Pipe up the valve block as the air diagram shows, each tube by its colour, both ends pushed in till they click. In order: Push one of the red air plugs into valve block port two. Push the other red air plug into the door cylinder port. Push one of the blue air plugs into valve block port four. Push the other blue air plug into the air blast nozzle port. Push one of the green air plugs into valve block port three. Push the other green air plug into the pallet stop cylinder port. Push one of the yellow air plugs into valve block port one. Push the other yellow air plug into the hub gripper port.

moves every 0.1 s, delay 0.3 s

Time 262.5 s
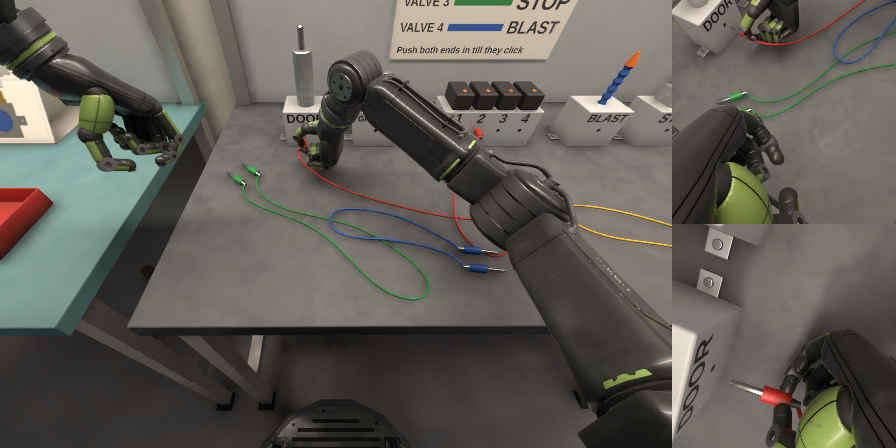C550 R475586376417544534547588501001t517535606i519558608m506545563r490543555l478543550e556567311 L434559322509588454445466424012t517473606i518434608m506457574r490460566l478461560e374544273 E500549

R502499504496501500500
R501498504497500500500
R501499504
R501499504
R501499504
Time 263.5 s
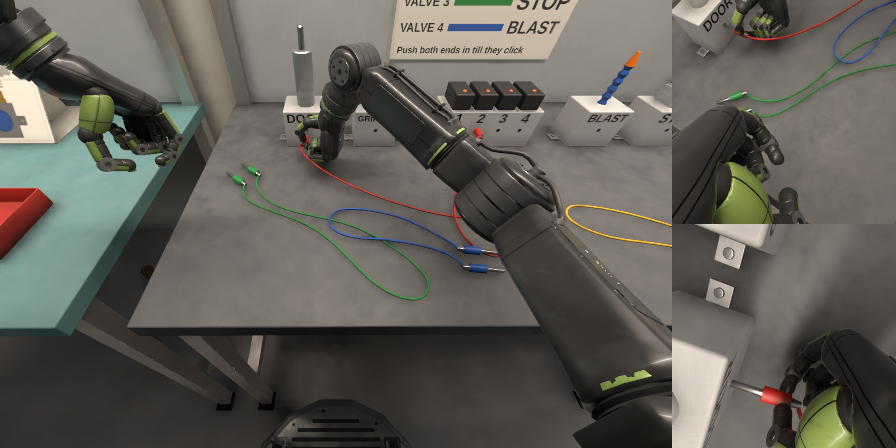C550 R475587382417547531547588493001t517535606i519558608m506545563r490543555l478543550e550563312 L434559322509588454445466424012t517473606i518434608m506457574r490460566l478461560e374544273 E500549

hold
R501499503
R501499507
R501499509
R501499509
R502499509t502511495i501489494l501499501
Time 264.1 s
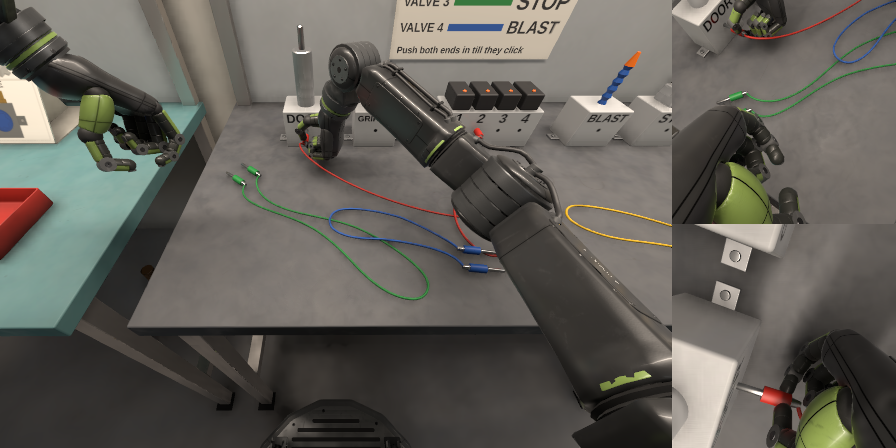C550 R475587384417547531547588493001t517535606i519558608m506545563r490543555l478543550e549562312 L434559322509588454445466424012t517473606i518434608m506457574r490460566l478461560e374544273 E500549

R502499508t503513493i502487492e493491500
R502499507t504515492i503485491e495490500
R502500508t504517491i503484490e493490500
R502500510t505518490i504482489e490489500
R502500511t506519489i504481488e490490498
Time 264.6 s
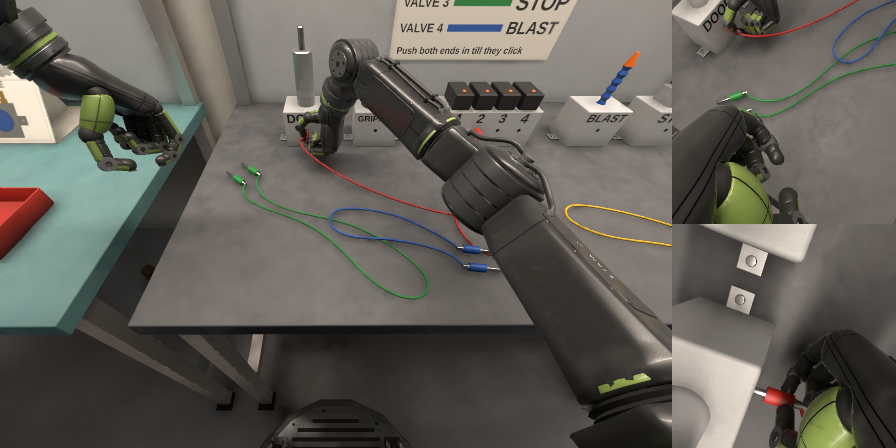C550 R475586387417547531547588492001t515536605i518558608m506545563r490543555l478542551e544559313 L434559322509588454445466424012t517473606i518434608m506457574r490460566l478461560e374544274 E500549

R502500511e488491499
R502500511t507518490e488491498
R502500507
L501499500
hold
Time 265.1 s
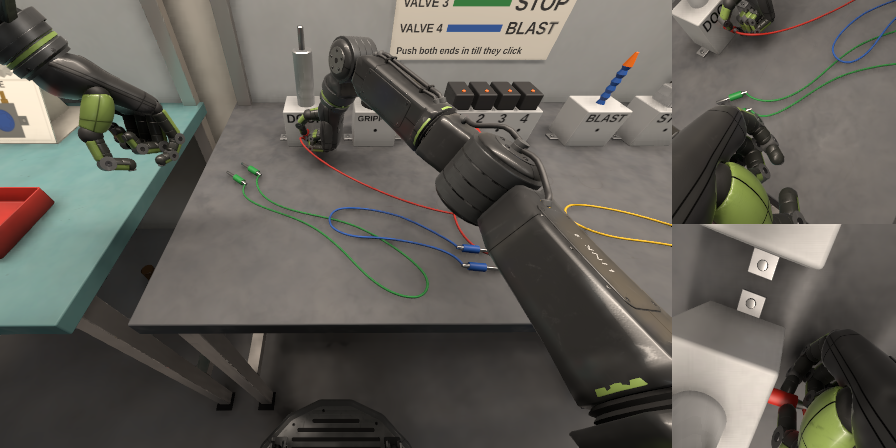C550 R475586391418547531547588492000t514536605i519558607m506545563r490543555l478542551e541554313 L434559322509588454445466424012t517473606i518434608m506457574r490460566l478461560e374544274 E500549

hold
R502499501t505514493i503486492 L501505500502500499500
R502499498t502505498i501495498 L501513499504500497500
Rt500499500i500501500 L501524498506500495500
R501499498t500497500i500503500e505496500 L501529496508500494500
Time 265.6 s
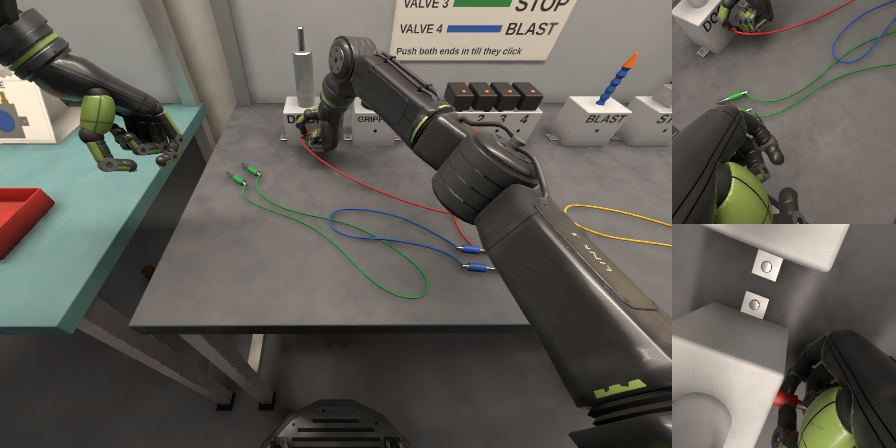C550 R475587391418547531547588492000t514536605i519558607m506545563r490543555l478542551e540554313 L434560322510589454445467423012t517473606i518434608m506457574r490460566l478461560e374545274 E500549

R502499497t500495500i500505499 L501525495508499495500e488510475
R504498497t502492501i499508500m500499505r500498504l500499504 L501517496506499497500
R509494495t503492501i499506500m500498507l500499503 L501507498503500498500
R515491491500499500500t503497501m500498507r500498507l501498506
R517486482501497498500m500500506r500500504l501499503
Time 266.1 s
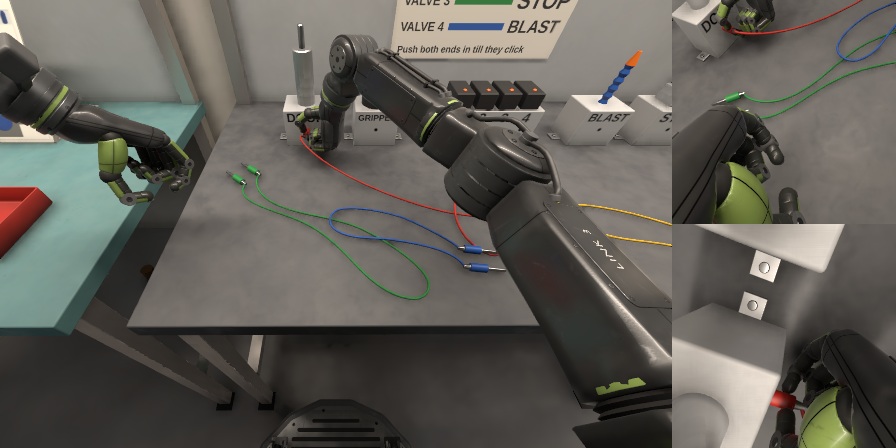C550 R476586390418547531548588493007t513531605i518562607m506545563r490543556l478542551e544553312 L434572321517592465443481420012t517473606i518434608m506457574r490460566l478461560e369550263 E500549

R517484472501493495500m500500505r500500502l500500503 L502498499
R521481463501490493500r500500502l500500502
R527480459502488491500e540489495
R533482461502487491500r500500502
R537485466502487491500r500500502l501500501
